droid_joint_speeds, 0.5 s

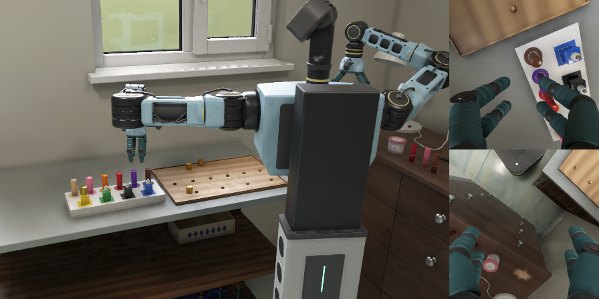R joints 121 57 -95 106 112 -105 -3, 422 -239 1121, 0 0 -100, 57 82 0, 112, tips 19 -66 131, 19 66 131, -19 66 131, -19 -66 131. L joints 81 94 -88 99 89 -84 1, 383 514 910, -1 0 -100, -100 7 1, 36, tips 18 26 131, 19 -26 131, -19 -26 131, -19 25 131. Torso joints 677. Base. Camera -1201 407 1552, 92 -12 -36, -11 -99 3

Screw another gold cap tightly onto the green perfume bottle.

[-0.01, 0.01, 0.00, 0.01, -0.01, 0.01, 0.00, 0.00, 0.000, 0.000, 0.000, 0.000, 0.000, 0.000, 0.000, 0.000, 0.000, 0.000, 0.000, 0.000, 0.07, -0.52, -0.05, 0.01, -0.06, -0.03, 2.47, 0.68, 0.000, 0.000, 0.000, 0.000, 0.000, 0.000, 0.000, 0.000, 0.000, 0.000, 0.000, 0.000, 0.005, 0.000, 0.000, 0.000]
